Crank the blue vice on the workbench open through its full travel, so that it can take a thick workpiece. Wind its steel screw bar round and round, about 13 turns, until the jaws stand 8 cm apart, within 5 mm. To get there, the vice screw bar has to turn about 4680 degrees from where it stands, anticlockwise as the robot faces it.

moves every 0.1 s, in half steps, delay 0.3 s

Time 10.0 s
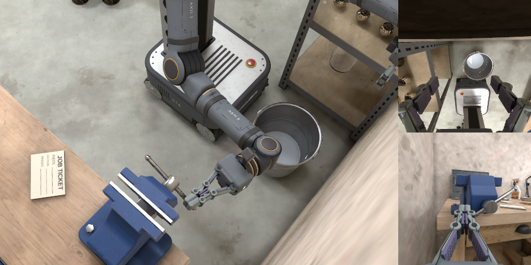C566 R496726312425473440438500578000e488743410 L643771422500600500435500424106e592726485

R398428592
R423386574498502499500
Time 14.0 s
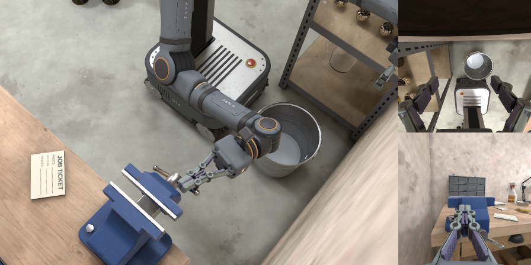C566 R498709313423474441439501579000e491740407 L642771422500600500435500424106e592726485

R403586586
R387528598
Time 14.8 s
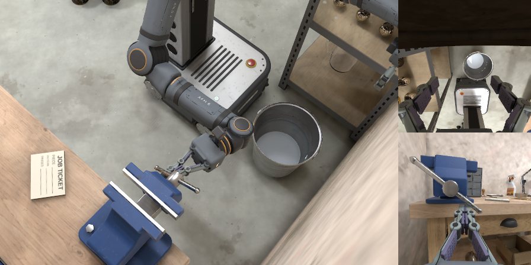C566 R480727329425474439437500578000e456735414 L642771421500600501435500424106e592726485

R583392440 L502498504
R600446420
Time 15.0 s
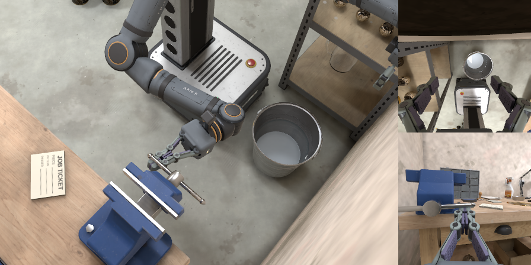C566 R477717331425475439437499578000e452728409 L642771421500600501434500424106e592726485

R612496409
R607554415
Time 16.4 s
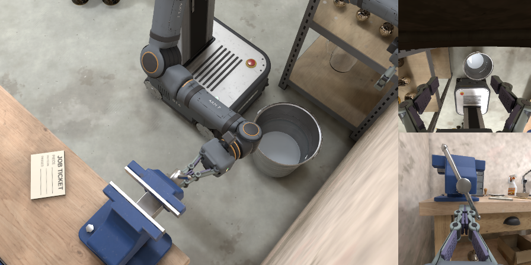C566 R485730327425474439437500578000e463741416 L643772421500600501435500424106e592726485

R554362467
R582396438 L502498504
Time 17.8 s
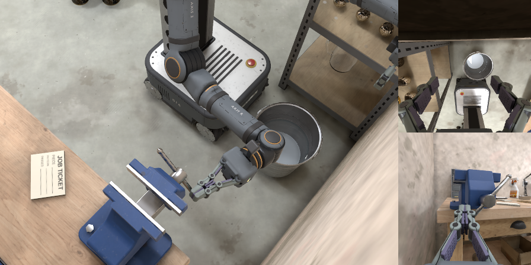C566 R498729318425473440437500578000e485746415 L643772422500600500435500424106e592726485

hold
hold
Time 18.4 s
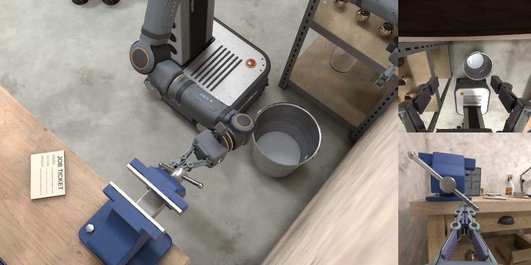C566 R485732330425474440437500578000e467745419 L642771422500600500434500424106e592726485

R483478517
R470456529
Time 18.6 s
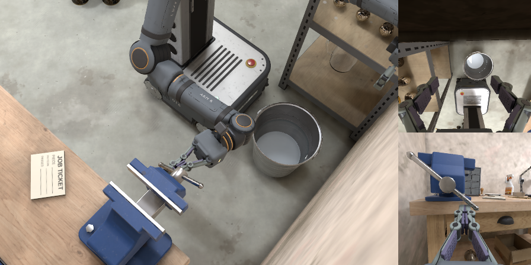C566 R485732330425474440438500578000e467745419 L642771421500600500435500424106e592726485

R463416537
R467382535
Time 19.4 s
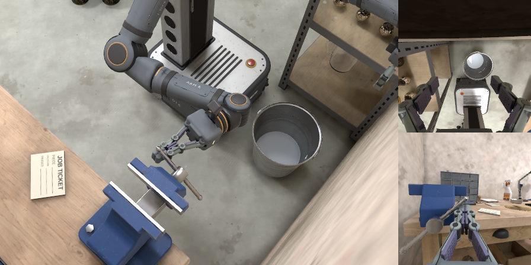C566 R482708332424475440438500578000e456730408 L642771422500600500435500424106e592726485

R604560418
R586602434
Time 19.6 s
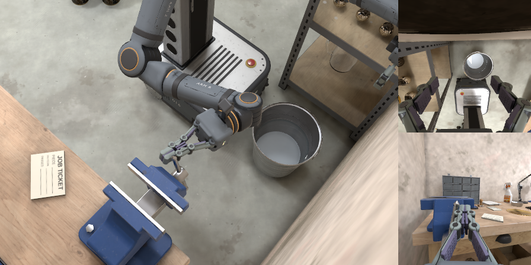C566 R489702326423475441439501579000e470737407 L642771422500600500435500424106e592726485

R550634466
R511648499
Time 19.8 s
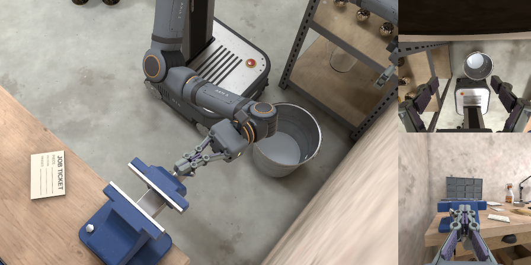C566 R497704319423474441439501579000e484740407 L642771422500600500435500424106e592726485

R466638537
R428620565
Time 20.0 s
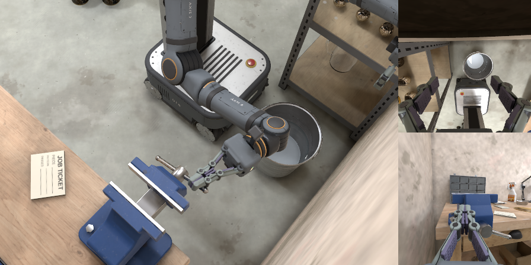C566 R503713315424474441439501579000e493741408 L642771421500600500435500424106e592726485

R401576589
R384524601
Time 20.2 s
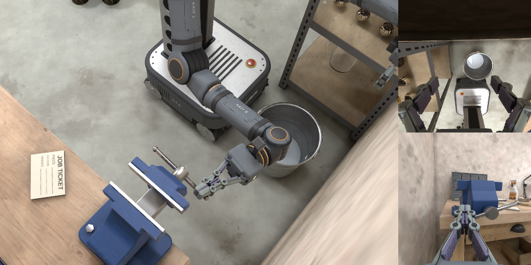C566 R502723316424473440438500578000e492744411 L642771422500600500435500424106e592726485

R389464599 L497496503
R402416590
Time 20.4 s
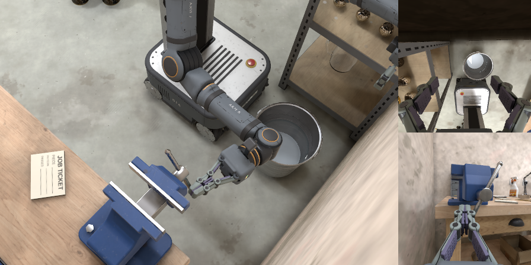C566 R497731321425473439437500578000e484747416 L643772421500600501435500424106e592726485

R440374561
R480352533
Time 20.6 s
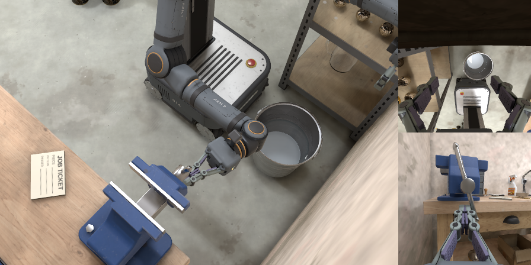C566 R488731328425474439437500578000e470746418 L643772421500600501435500424106e592726485

R524354494
R558366463
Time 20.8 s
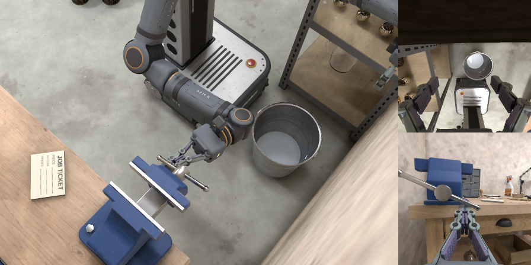C566 R481724334425475439437500577000e457738416 L642771421500600501434500424106e592726485

R584402435
R603448417 L500498503
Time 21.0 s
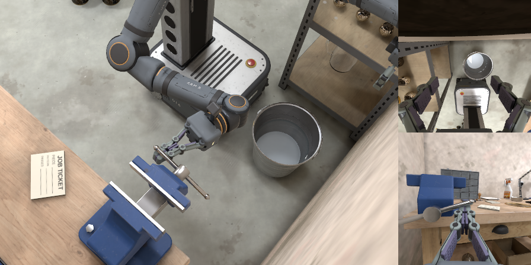C566 R481713334425475439437499578000e454731411 L642771421500600501434500424106e592726485

R609506409
R607556415
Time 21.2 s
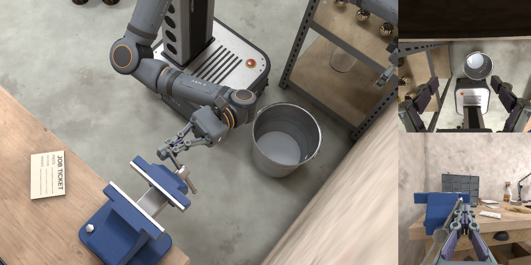C566 R486704331424475440438500578000e463734408 L642771422500600500435500424106e592726485

R584602435
R554634462
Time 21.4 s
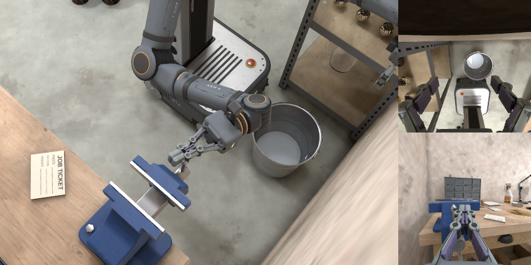C566 R494702324423474441439501579000e478740408 L642771422500600500435500424106e592726485

R510646501
R469642534
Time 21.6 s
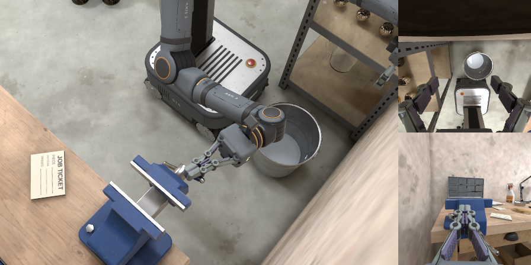C566 R501708318423474441439501579000e490741408 L642771422500600500435500424106e592726485

R428618565
R402582587
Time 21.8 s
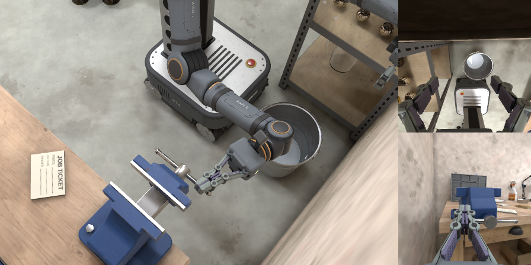C566 R504717316424473441438501579000e494743410 L642771422500600500435500424106e592726485

R386522600
R387468601 L497496503
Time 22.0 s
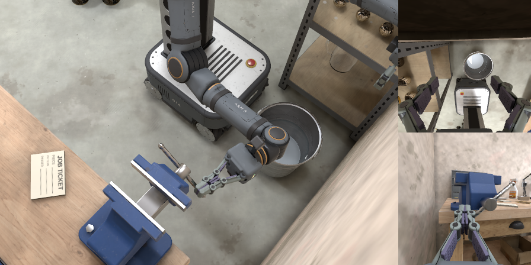C566 R501728319425473440438500578000e490746414 L643771422500600500435500424106e592726485

R403418588
R436378566
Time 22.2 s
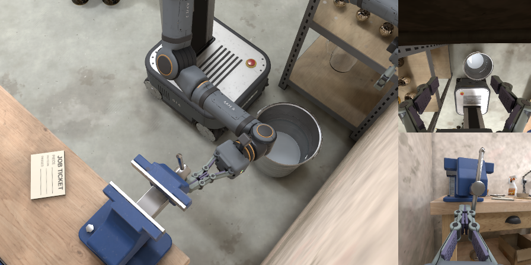C566 R494732326425473439437500578000e479747418 L643772421500600501435500424106e592726485

R480354530
R520352496
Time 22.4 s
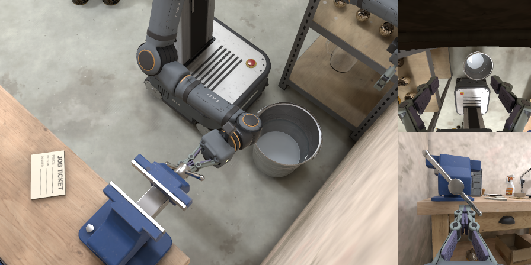C566 R485728333425474439437500578000e464743419 L642771421500600501435500424106e592726485

R557368462
R583396437 L502498504
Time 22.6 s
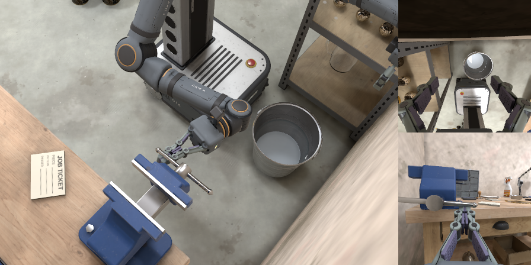C566 R481719336425475439437499578000e455735414 L642771421500600501434500424106e592726485

R601450418
R612502409
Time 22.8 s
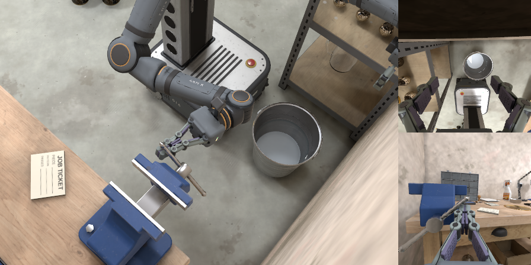C566 R484708334425475439437500578000e458733410 L642771421500600501435500424106e592726485

R606558417
R588600434
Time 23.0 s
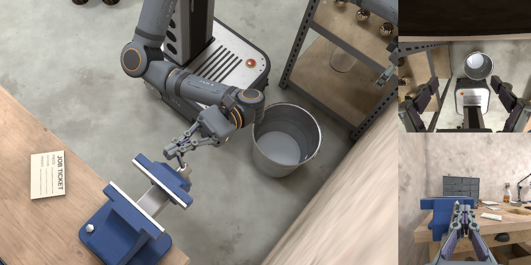C566 R491702329424474441439501579000e471738409 L642771422500600500435500424106e592726485

R552632463
R514648496
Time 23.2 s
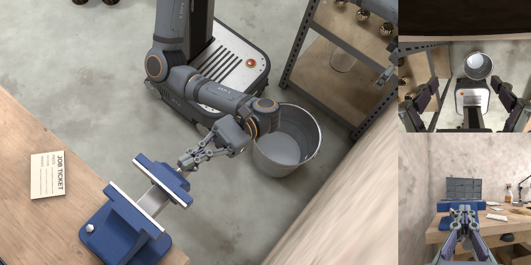C566 R499704322423474442439501579000e485741409 L642771422500600500435500424106e592726485

R467638535
R430622564
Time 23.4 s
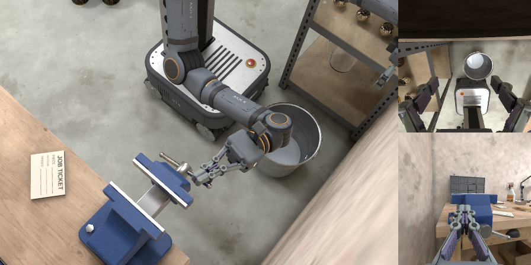C566 R505712317424474441439501579000e494742410 L642771421500600500435500424106e592725485

R402580587
R386530600
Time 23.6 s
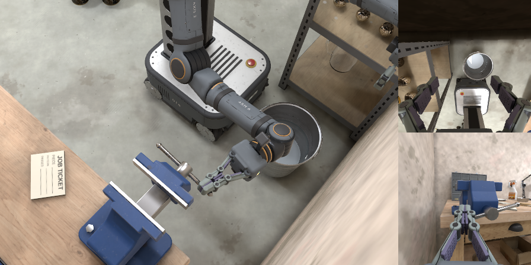C566 R505722318424473440438500578000e493745413 L643771422500600500435500424106e592725485

R389466599
R399420590
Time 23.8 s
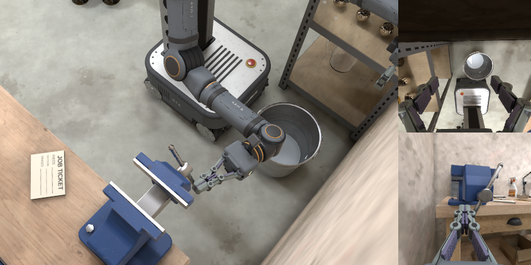C566 R499731323425473439437500578000e485748417 L643772421500600501435500424106e592726485

R436376566
R476354535
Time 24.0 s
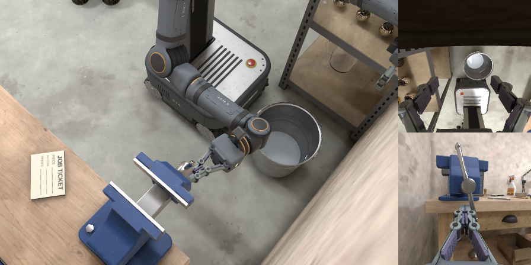C566 R491731330425474439437500578000e472747420 L643772421500600501435500424106e592726485

R521354497
R553364466
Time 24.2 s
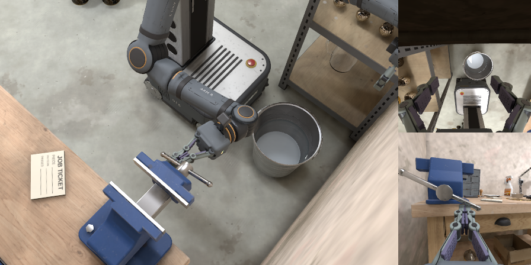C566 R483724336425474439437500578000e459740418 L642771421500600501434500424106e592726485

R569396451
R570434446
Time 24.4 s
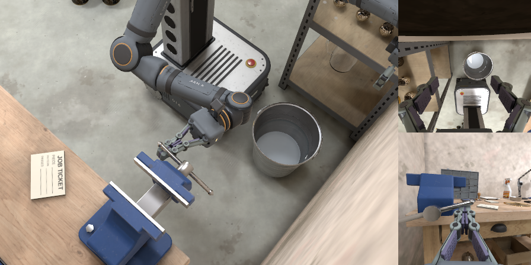C566 R483714337425475439437499578000e456734413 L642771421500600501434500424106e592726485

R552466458
hold
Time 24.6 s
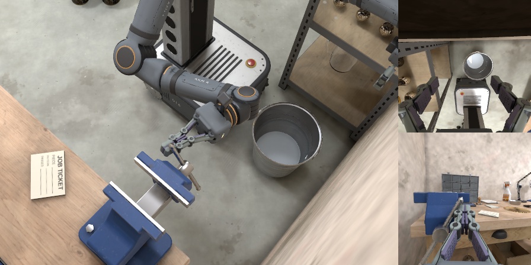C566 R488704333424475440438500578000e464736410 L642771422500600500435500424106e592726485

hold
hold
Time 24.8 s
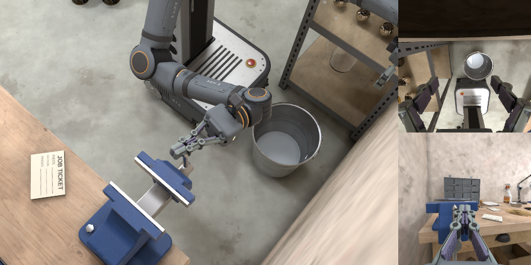C566 R493701329424474440438500579000e473739409 L642771422500600500435500424106e592726485

R500496503
hold
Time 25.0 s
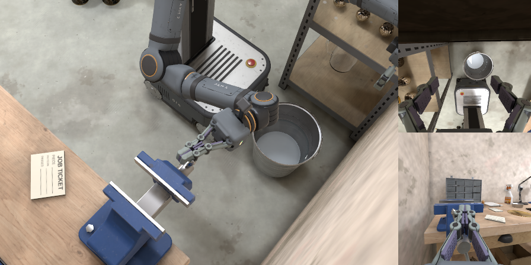C566 R495700328424474440438500579000e476740409 L642771421500600501435500424106e592726485

R504498501
R519502487
